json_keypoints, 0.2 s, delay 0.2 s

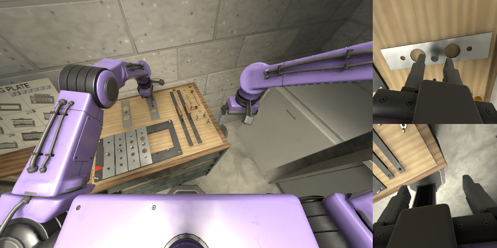R 406 -196 198, 0 0 -100, 0 -100 0, 94. L 641 215 60, 0 1 -100, 100 -3 0, 34. Base. Head 0 58. Camera 119 0 630, 53 0 -85, 0 -100 0
{"right": {"points": [405.6, -195.8, 317.5, 405.7, -138.7, 197.6, 405.9, -252.7, 197.5]}, "left": {"points": [641.5, 214.7, 179.5, 668.4, 214.6, 59.4, 614.1, 216.1, 59.6]}, "base": [0.0, 0.0, 0.000], "head": [-0.002, 1.012]}

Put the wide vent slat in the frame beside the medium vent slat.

{"right": {"points": [406.2, -195.5, 317.4, 406.2, -138.4, 197.5, 406.4, -252.4, 197.4]}, "left": {"points": [642.1, 216.0, 148.7, 669.2, 214.9, 28.7, 614.9, 216.4, 28.7]}}
